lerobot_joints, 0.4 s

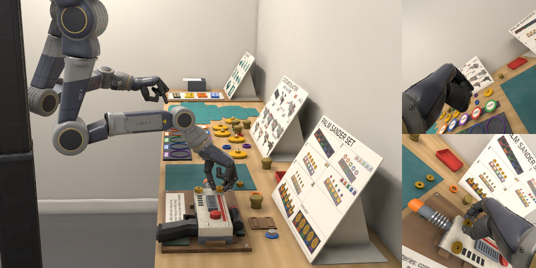R joints 28 -6 -26 96 -9 -55 11, 447 -212 66, -1 0 -100, 98 -18 -1, 15, tips 17 32 124, 23 62 125, 5 63 125, -10 40 59, -21 40 54. L joints 21 -21 20 112 80 -56 -78, 409 277 220, 62 -16 -76, -74 20 -64, 0, tips 21 -44 80, 17 -48 124, 6 -44 74, -10 -40 66, -22 -39 59. Torso joints 797. Base. Camera -38 -1517 614, 30 91 -27, 95 -31 1
{"right_j1.pos": 27.8, "right_j2.pos": -5.6, "right_j3.pos": -26.2, "right_j4.pos": 96.1, "right_j5.pos": -9.2, "right_j6.pos": -55.2, "right_j7.pos": 10.8, "right_grip.pos": 16, "right_thumb_x.pos": 16.6, "right_thumb_y.pos": 32.2, "right_thumb_z.pos": 124.3, "right_index_x.pos": 23.3, "right_index_y.pos": 61.8, "right_index_z.pos": 124.8, "right_middle_x.pos": 5.3, "right_middle_y.pos": 63.0, "right_middle_z.pos": 125.0, "right_ring_x.pos": -9.5, "right_ring_y.pos": 40.1, "right_ring_z.pos": 59.1, "right_little_x.pos": -21.1, "right_little_y.pos": 39.9, "right_little_z.pos": 53.5, "left_j1.pos": 20.7, "left_j2.pos": -20.8, "left_j3.pos": 20.3, "left_j4.pos": 112.3, "left_j5.pos": 79.7, "left_j6.pos": -56.2, "left_j7.pos": -78.2, "left_grip.pos": 0, "left_thumb_x.pos": 21.3, "left_thumb_y.pos": -44.4, "left_thumb_z.pos": 80.2, "left_index_x.pos": 17.2, "left_index_y.pos": -47.8, "left_index_z.pos": 124.4, "left_middle_x.pos": 6.0, "left_middle_y.pos": -43.7, "left_middle_z.pos": 74.4, "left_ring_x.pos": -9.8, "left_ring_y.pos": -40.1, "left_ring_z.pos": 65.9, "left_little_x.pos": -22.4, "left_little_y.pos": -38.6, "left_little_z.pos": 59.5, "t1.pos": 796.9, "forward.pos": 0.0, "left.pos": 0.0, "turn_left.pos": 0.0}

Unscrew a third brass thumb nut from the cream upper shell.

{"right_j1.pos": 30.1, "right_j2.pos": 1.0, "right_j3.pos": -16.1, "right_j4.pos": 90.7, "right_j5.pos": 26.7, "right_j6.pos": -65.3, "right_j7.pos": -48.0, "right_grip.pos": 1, "right_thumb_x.pos": 13.9, "right_thumb_y.pos": 44.1, "right_thumb_z.pos": 120.7, "right_index_x.pos": 23.3, "right_index_y.pos": 58.4, "right_index_z.pos": 123.9, "right_middle_x.pos": 6.3, "right_middle_y.pos": 56.3, "right_middle_z.pos": 122.7, "right_ring_x.pos": -10.0, "right_ring_y.pos": 41.5, "right_ring_z.pos": 56.4, "right_little_x.pos": -21.2, "right_little_y.pos": 41.3, "right_little_z.pos": 51.5, "left_j1.pos": 20.7, "left_j2.pos": -20.7, "left_j3.pos": 20.3, "left_j4.pos": 112.3, "left_j5.pos": 79.7, "left_j6.pos": -56.1, "left_j7.pos": -78.1, "left_grip.pos": 0, "left_thumb_x.pos": 20.9, "left_thumb_y.pos": -44.3, "left_thumb_z.pos": 80.8, "left_index_x.pos": 17.2, "left_index_y.pos": -48.3, "left_index_z.pos": 124.6, "left_middle_x.pos": 6.2, "left_middle_y.pos": -43.7, "left_middle_z.pos": 74.5, "left_ring_x.pos": -9.8, "left_ring_y.pos": -40.1, "left_ring_z.pos": 65.8, "left_little_x.pos": -22.4, "left_little_y.pos": -38.7, "left_little_z.pos": 59.7, "t1.pos": 796.9, "forward.pos": -0.1, "left.pos": 0.0, "turn_left.pos": 0.0}
